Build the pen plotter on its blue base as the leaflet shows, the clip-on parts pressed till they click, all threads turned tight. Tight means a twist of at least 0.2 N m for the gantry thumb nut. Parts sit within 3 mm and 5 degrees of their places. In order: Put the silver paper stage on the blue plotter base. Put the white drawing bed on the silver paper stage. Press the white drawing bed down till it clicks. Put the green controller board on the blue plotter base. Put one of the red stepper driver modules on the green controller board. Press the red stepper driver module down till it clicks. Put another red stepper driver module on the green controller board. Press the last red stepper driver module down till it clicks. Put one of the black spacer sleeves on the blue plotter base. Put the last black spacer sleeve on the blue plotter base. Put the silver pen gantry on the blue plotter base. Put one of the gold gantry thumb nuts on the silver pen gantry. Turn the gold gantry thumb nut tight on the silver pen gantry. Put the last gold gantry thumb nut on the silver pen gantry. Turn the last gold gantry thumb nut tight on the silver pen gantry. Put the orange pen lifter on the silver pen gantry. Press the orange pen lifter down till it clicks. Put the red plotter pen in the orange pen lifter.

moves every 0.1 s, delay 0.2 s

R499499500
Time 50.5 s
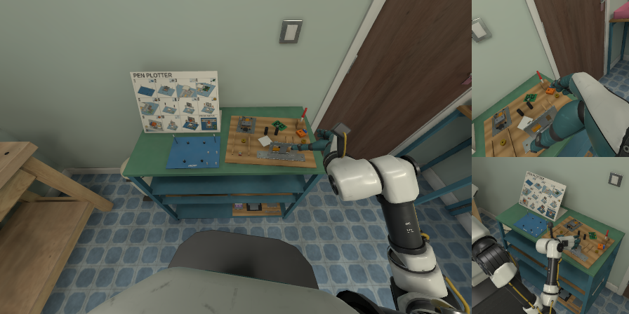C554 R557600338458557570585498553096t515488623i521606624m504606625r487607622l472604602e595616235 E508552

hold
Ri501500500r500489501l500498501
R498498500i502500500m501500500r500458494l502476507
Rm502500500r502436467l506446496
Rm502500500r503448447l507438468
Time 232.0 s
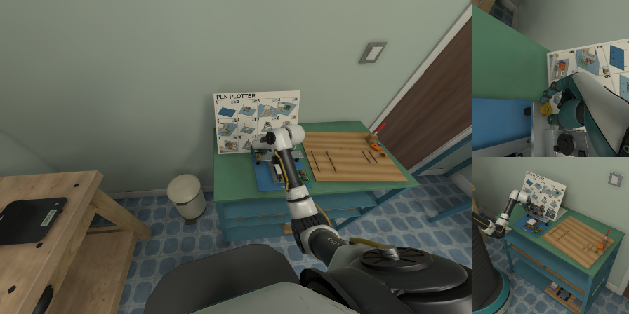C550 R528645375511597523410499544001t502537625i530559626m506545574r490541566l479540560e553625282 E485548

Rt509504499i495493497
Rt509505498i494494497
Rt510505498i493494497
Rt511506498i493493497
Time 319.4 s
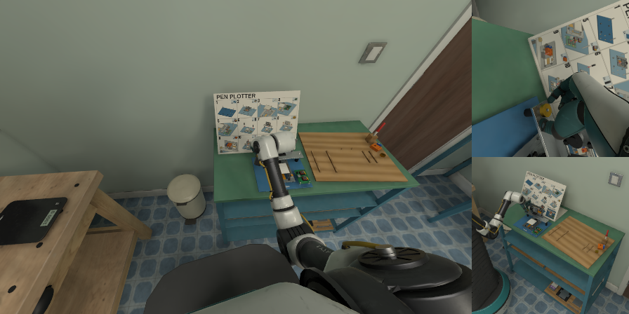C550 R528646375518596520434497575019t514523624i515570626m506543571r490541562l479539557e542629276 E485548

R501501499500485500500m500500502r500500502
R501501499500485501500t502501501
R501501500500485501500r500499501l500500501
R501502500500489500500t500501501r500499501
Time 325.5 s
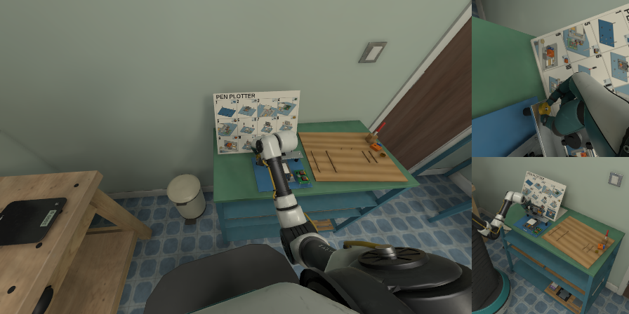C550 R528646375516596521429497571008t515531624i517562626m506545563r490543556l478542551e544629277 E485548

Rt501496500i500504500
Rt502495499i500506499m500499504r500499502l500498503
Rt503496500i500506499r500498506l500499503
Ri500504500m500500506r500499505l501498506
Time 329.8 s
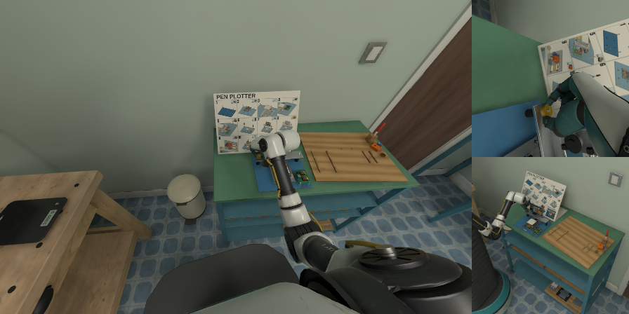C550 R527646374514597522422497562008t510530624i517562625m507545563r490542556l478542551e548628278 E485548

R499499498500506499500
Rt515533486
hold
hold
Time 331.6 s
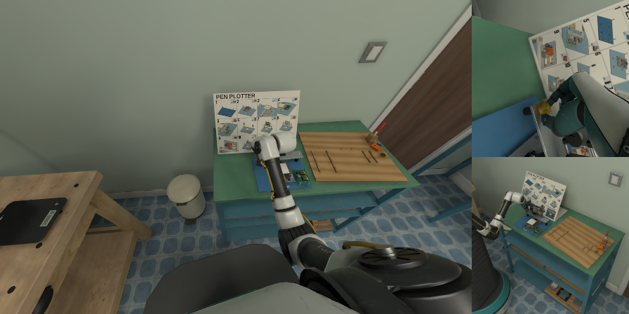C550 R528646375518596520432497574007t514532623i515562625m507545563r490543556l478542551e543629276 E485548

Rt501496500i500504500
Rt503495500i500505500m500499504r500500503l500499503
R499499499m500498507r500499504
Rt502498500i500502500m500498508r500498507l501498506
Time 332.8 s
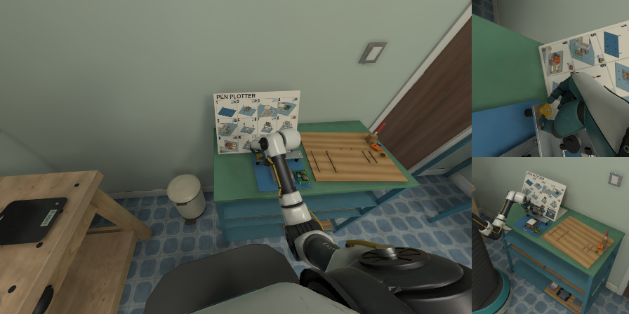C550 R528646375513597522418498558017t516525625i515569625m506543573r490541565l479539559e549627279 E485548

hold
R499498499500499501500r500499501
hold
hold
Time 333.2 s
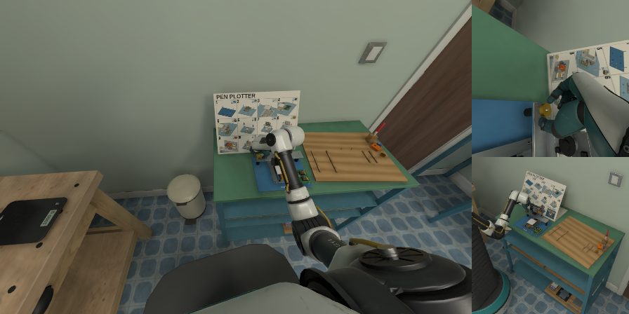C550 R528646375509597524410498543017t515524625i515569625m507543574r490541565l479539559e553626281 E485548

R499499498t500504500i500497500
R500500498t500506500i500495500
Rt500506500i500495500
R499501499t500506500i500495500
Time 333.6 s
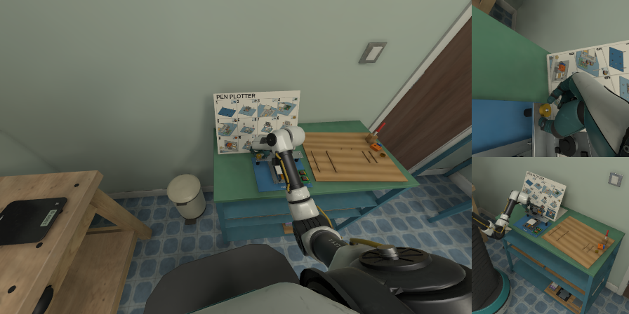C550 R528646375509597525410497543017t515525625i515569625m507543574r490540566l479539559e554626281 E485548

Rt500505500i500499500
Rt501502499i500498499
Rt502514496i502487496m500500499r500501498l500501499
Rt503525491i504475491m500500497r500500497l501500498
R499500499t505533486i506469486l501500497
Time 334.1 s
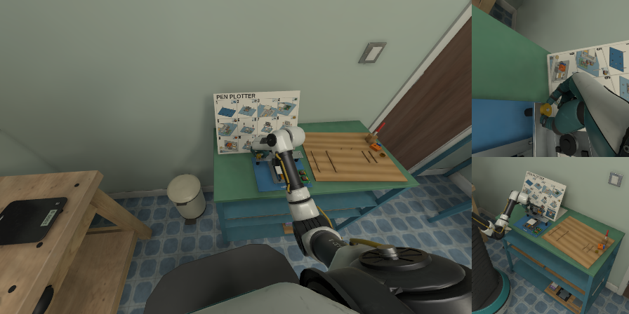C550 R528646375509596525410497543011t514529625i515565625m507544574r490540566l479539559e554626281 E485548

Rm500500497r500500497l501501497
Rm500500497r500500497l501500497
Rm500500497r500500497l500500498
R499500499500501500500m500500497r500500497l500500498
R499499499500505500500
R498499499500509500500m500500497r500501497l500501498
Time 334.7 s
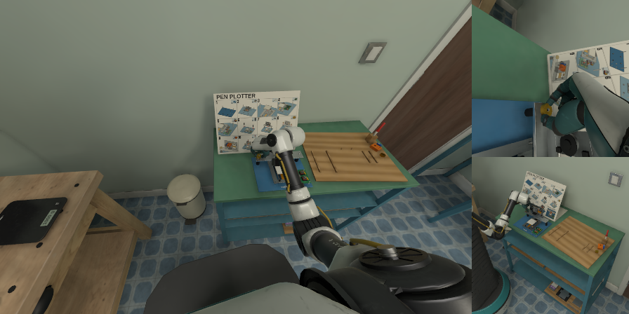C550 R528646375509597525410497543007t514531624i515563625m507544569r490540561l479539555e554626281 E485548

R498499499500510500500
R498499499500510499500m500500497r500501498l500501498
R498499499500510499500
R498499499500510500500t510532486m500501498r500501498l500501499
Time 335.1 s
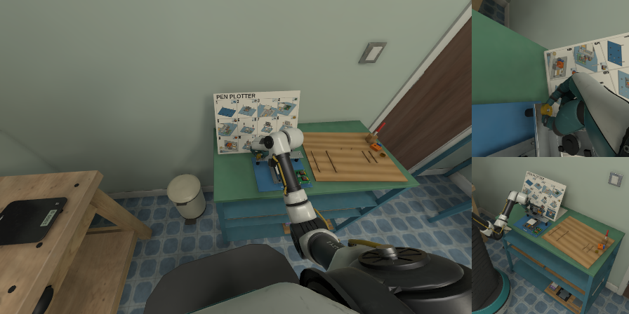C550 R528646375511597523415497552007t512531624i515563625m507544566r490541558l479540553e552627279 E485548

R499499499500509500500
R499499499500508500500
R499499499500507499500t512533486i505472488r499502499
R499499498500505499500
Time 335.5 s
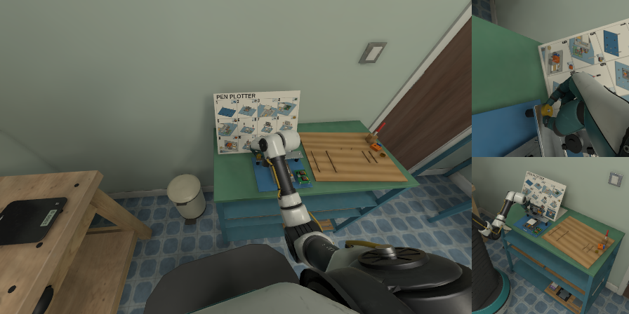C550 R527646375514597522422497563008t510531624i515562625m507545563r490542556l478541551e548628278 E485548

R499499498500503500500
hold
Rt514533485
hold
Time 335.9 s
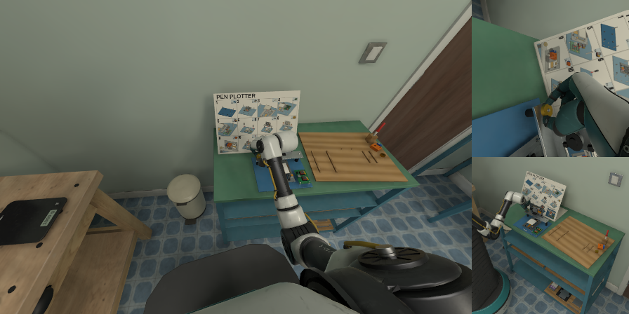C550 R527646374516597521427497568008t510531624i517562625m507545563r490543556l478541551e545629277 E485548

hold
R498499498500501499500
hold
Rt515533485
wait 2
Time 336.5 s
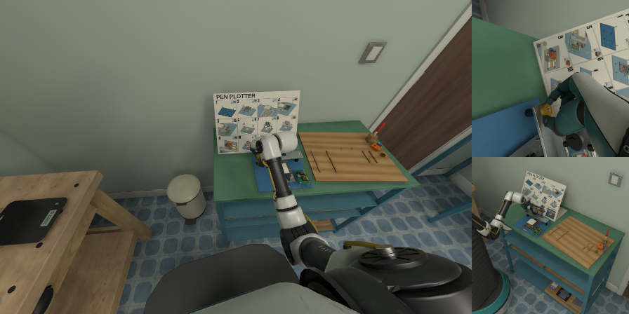C550 R527646374516596521428497569008t511531624i518562625m507545563r490543556l478541551e545629276 E485548

R498499498499501500500
hold
Rt516533485
R498500498500501500500
hold
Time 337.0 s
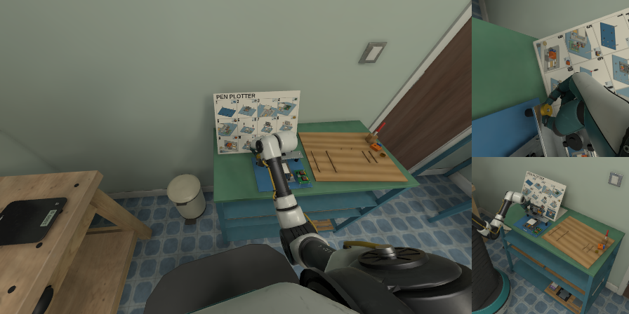C550 R527646375516596521428497569008t511531624i518562625m507545563r490543556l478541551e544629277 E485548

hold
Rt516534485
R498499498499501500500
Rt517534484
hold
R498500497500501500500
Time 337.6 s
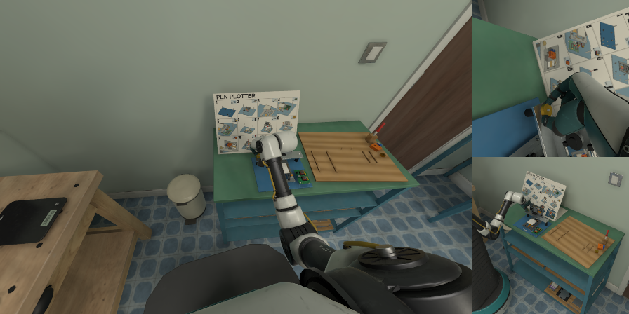C550 R527646375516596521428497570008t512531624i518563625m507545563r490543556l478541551e544629277 E485548

hold
hold
R497500497t518534484
R497500497499502500500
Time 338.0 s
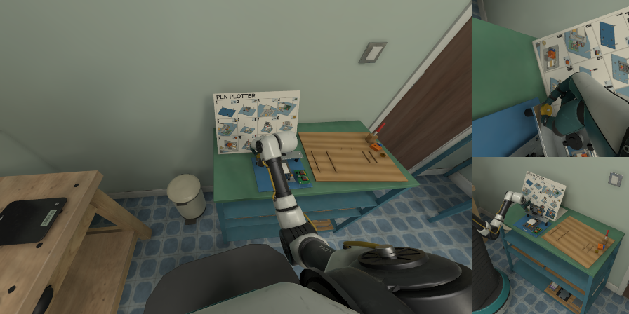C550 R528646375516596521429497570008t513531624i518563625m507545563r490543556l478541551e544629276 E485548

R497500497499503500500
hold
R497500497500502500500
hold
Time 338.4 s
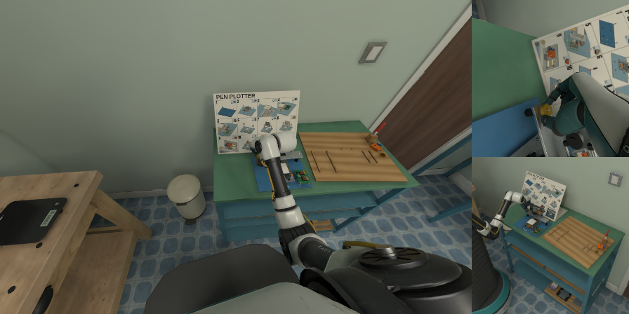C550 R527646375517596520430497571008t513530624i518563625m507545563r490543556l478541551e543629276 E485548

hold
hold
R496500497499502500500
R496500497499503500500
hold
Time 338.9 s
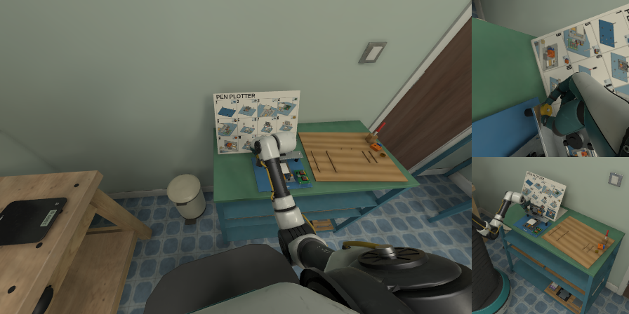C550 R527646375517596521431497572008t513530624i518563625m507545563r490543556l478541551e543629276 E485548

hold
R496500497500502501500
R501501499500503499500t492518492i503474487
Rt489502501m500500499
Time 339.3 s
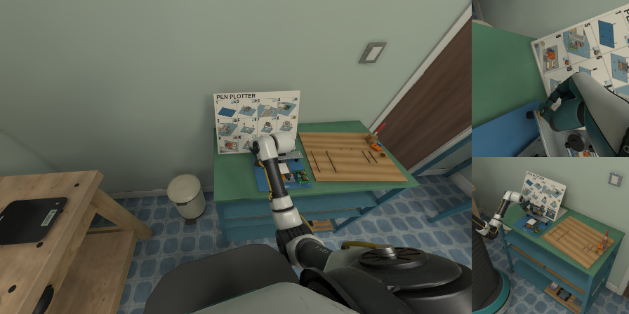C550 R526646374517597520432497573000t529554615i518555623m507545563r490543556l478541551e542629276 E485548

R504499497500502499500i503480490
Rt491501501i503479490
Ri504479489
R500498499500500500500
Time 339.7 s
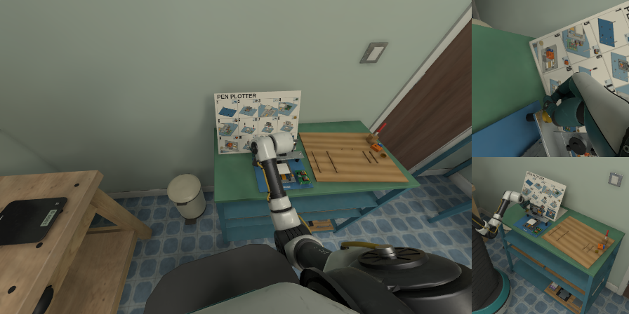C550 R526646374517597519435497576000t527560613i517552622m507545563r490543556l478541551e541629275 E485548

Rt491502499i504478488
Rt492502498i504479489
hold
Rt493502498
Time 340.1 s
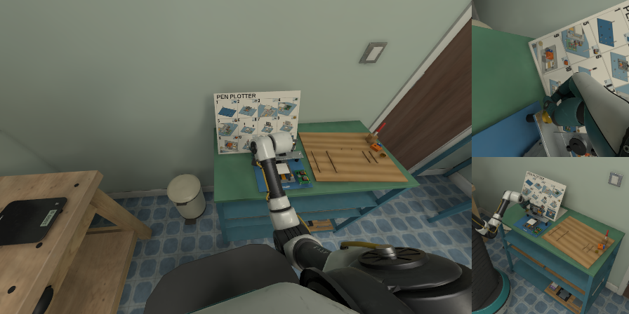C550 R525646375517597519435496576000t527560614i517551622m507545562r490543556l478541551e540629276 E485548

Rt495501500i503481490
R502495498t494497502i502486493m499500501r500500501
R502489497t493481508i499502499m499500502r500498504l501499503
R502483498t490466510i494518503m499499509r500498508l501498507
R500479499t491464508i490527505m500500508r500498508
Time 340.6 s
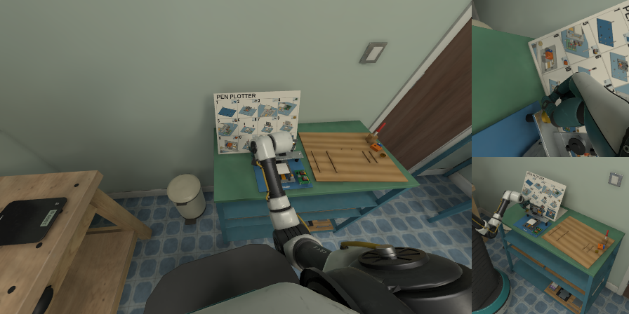C550 R525645374517597519435497576000t532556614i522548622m506545563r490543556l478541551e540629276 E485548

R498478500t492470506i494524505m500500506
R498479500t494488501m500501503r500499503l500500502
R499484499m500500502l500500502
Rt495500500m500500502
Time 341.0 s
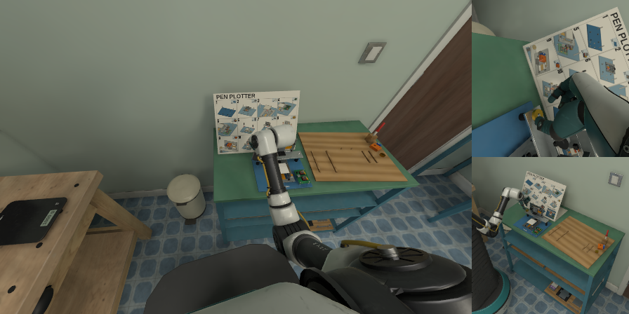C550 R525637374517597519435497576023t522521623i514573626m506544571r490541565l479539558e539628279 E485548

Rt497501500
hold
Rm500499501
Rt500501501
hold
R498498500
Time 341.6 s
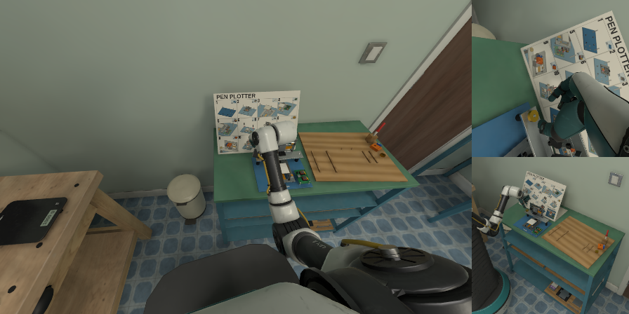C550 R526635374517597519435497576024t516520624i514575626m506543574r490540566l479539560e539627280 E485548

hold
hold
R499497497
R500491491t499500500
R503484484500501500500
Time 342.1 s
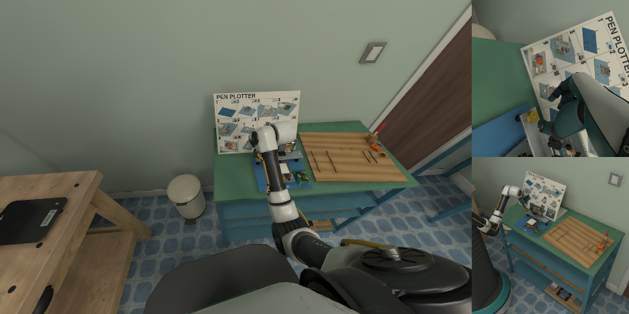C550 R525635375517597519435497576023t516521625i514575626m506543574r490540566l479539560e539627281 E485548

R516477478501506501500
R530476474502511502500
R541479476503515502500
R546484482504518502500
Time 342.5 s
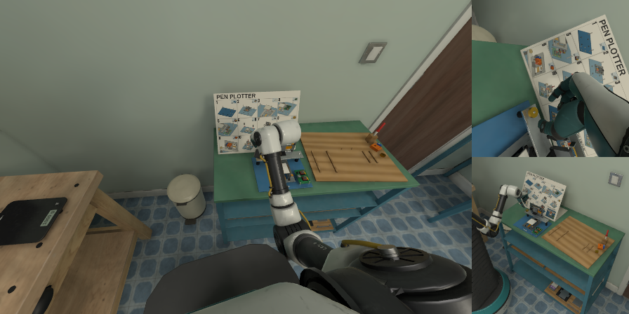C550 R528629369517597519437496578023t515521624i514575626m506543574r490540566l479539560e542628278 E485548

R548490488504519503500t500501500
R547495493504519503500
R546497499504519503500
R544498505504518503500
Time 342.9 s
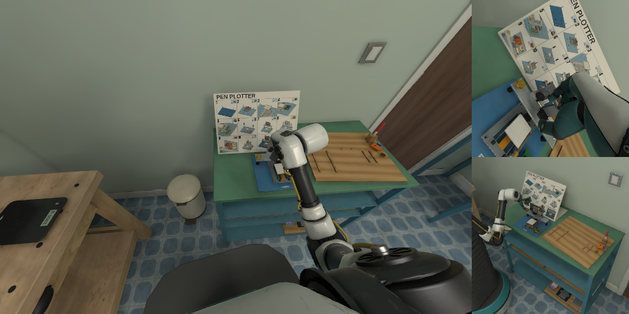C550 R547623361518596520459489590023t515521624i514575626m506543574r490540566l479539560e567627270 E485548

R545500510504519503500
R544503513504519503500
R544508515505519503500
R545512516505519503500
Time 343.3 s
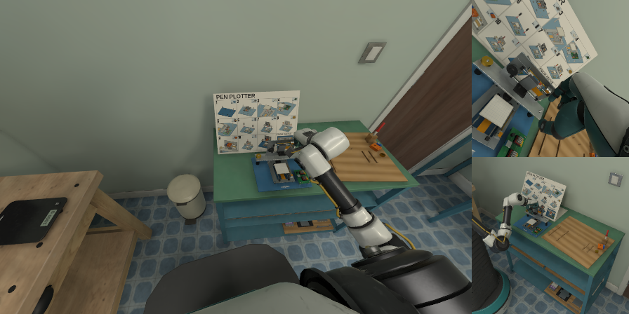C550 R567623363519596521485482597022t515522624i514575626m506543574r490540566l479539560e593613264 E485548

R545515515505519503500
R545517514505519503500
R545517514505519503500
R545515513505519503500
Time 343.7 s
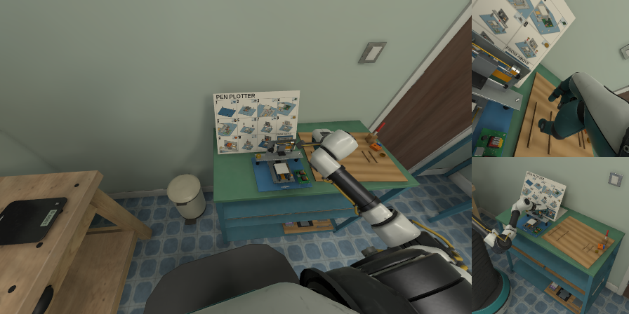C550 R586628369520596521514476596022t515522624i514575626m506543574r490540566l479539560e602605262 E485548

R544511509505519503500
R545507504505519503500
R546502500505518503500
R546500497505518504500
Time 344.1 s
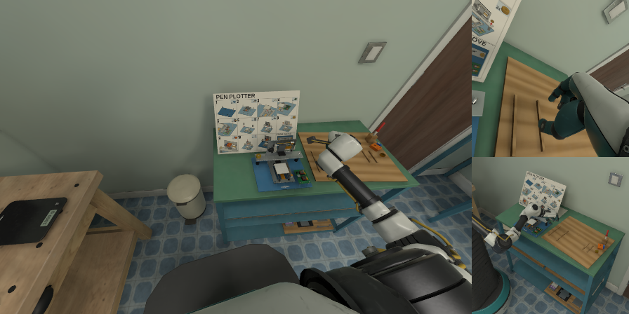C550 R606635374521595522541471587022t515522624i514575626m506543574r490540566l479539560e602605263 E485548

R547498496505519504500
R546499496505519503500
R546499496505519503500
R546499495505518503500
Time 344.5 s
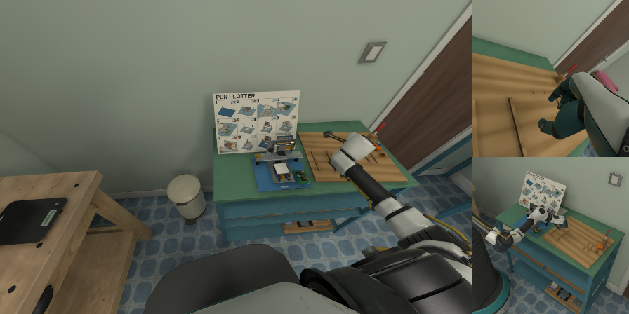C550 R626636374521595523564468570022t515522624i514575626m506543574r490540566l479539560e606599264 E485548

R544498493505517503500
R540498489504516503500
R526497484503511502500
R511497481
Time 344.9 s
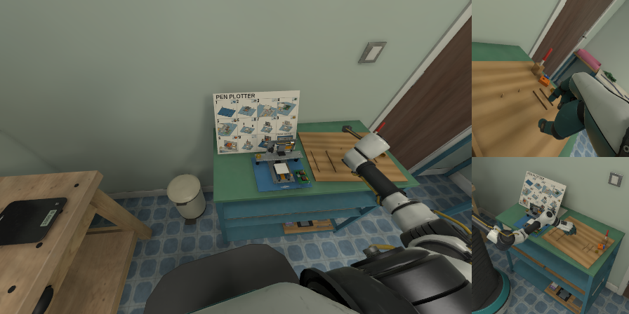C550 R646636372522594524582468548022t515522624i514575626m506543574r490540566l479539560e606597267 E485548

R502498486
hold
hold
hold
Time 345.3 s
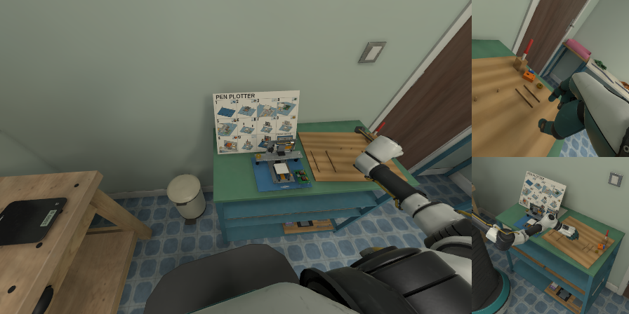C550 R653636366523594525586468539022t515522624i514575626m506543574r490540566l479539560e612589263 E485548

hold
hold
B500499501
B498496502
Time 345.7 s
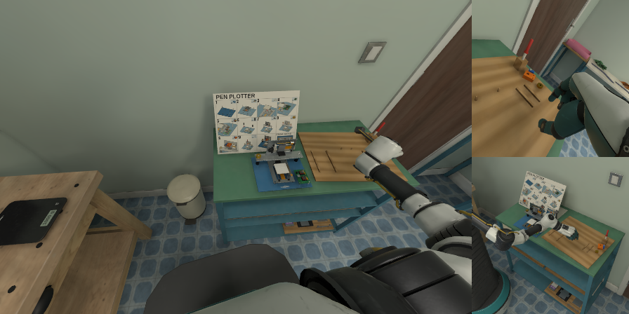C550 R653636366523594525586469539022t515522624i514575626m506543574r490540566l479539560e612589263 E485548

B495491504
B493486507
B491481509
B489476510
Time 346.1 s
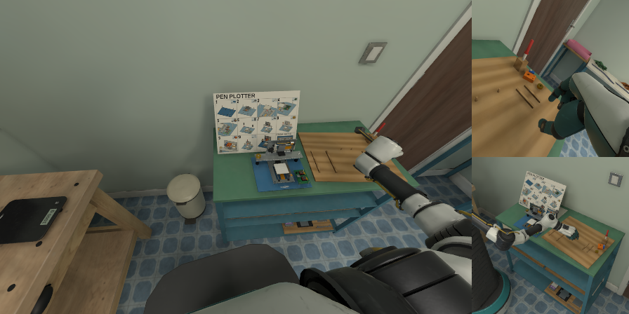C550 R654636366523594525586468540022t515522624i514575626m506543574r490540566l479539560e613589263 E485548

B487473512
B485470514
B484467515
B483465515
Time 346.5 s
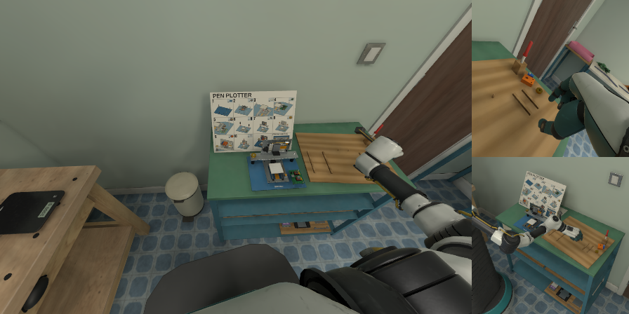C550 R654636366523594525586469539022t515522624i514575626m506543574r490540566l479539560e612589263 E485548

B482464516
B482464516
B483464516
B483464516
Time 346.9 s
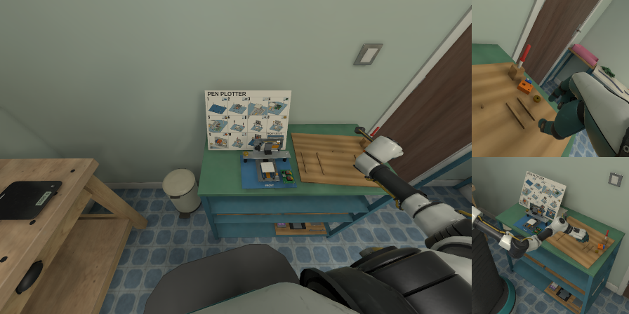C550 R653636366523594525586469539022t515522624i514575626m506543574r490540566l479539560e612589263 E485548

B484466516
B485468514
B486471513
B487474512
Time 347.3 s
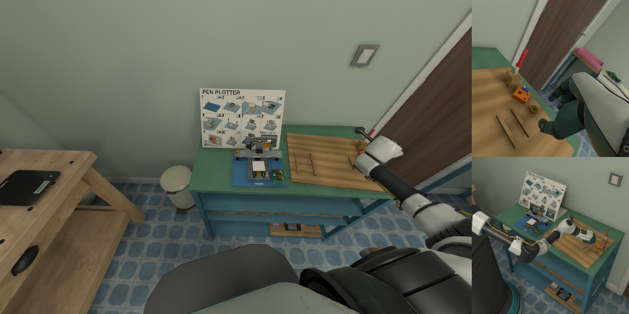C550 R653636366523594525586469540022t515522624i514575626m506543574r490540566l479539560e611589263 E485548

B489478510
B491483508
B494488505
B496492503
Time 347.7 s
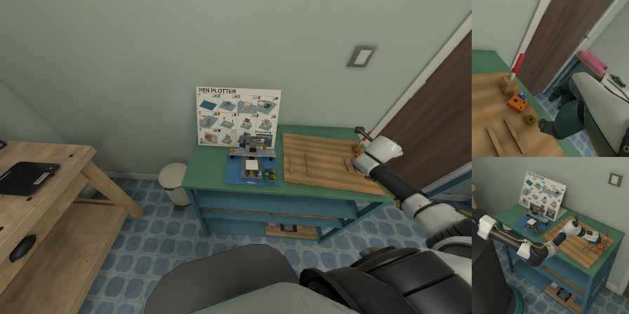C550 R653636366523594525586469540022t515522624i514575626m506543574r490540566l479539560e611589263 E485548

hold
hold
hold
hold
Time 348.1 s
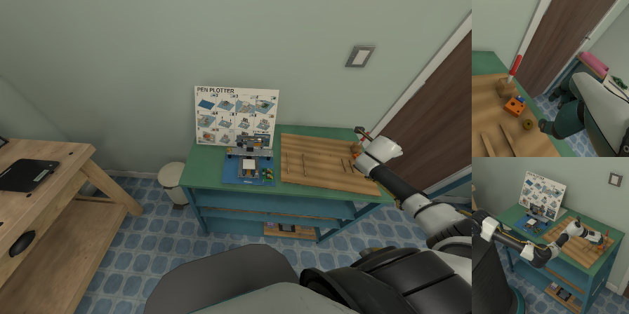C550 R653636366523594525586469540022t515522624i514575626m506543574r490540566l479539560e611589263 E485548

hold
R502503500498500502500
R502508502495500505500
R503515504492500508500
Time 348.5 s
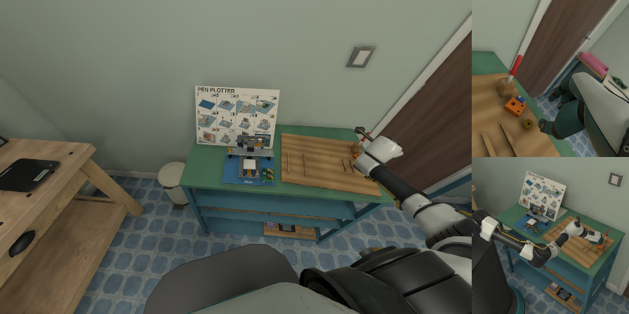C550 R653636366523594525586469539022t515522624i514575626m506543574r490540566l479539560e612589263 E485548

R504520505489500510500
R505524506488501511500
R505525506488500511500
R502527504491500508500
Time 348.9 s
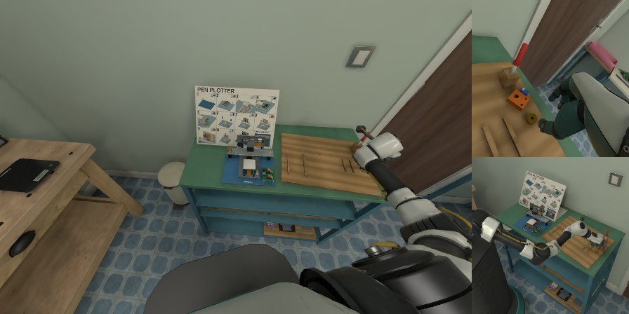C550 R655643367512598513589483542022t515522624i514575626m506543574r490540566l479539560e605596271 E485548

R500524501495500504500
R499519499
R499511498
R499505497
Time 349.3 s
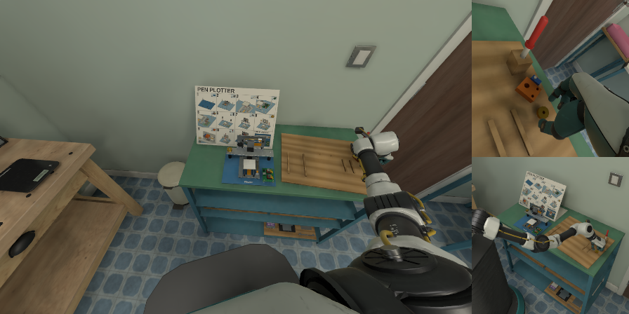C550 R656655369499600500590500543022t515522624i514575626m506543574r490540566l479539560e593599287 E485548

hold
Ri500499500
hold
Rt500505500i500491500
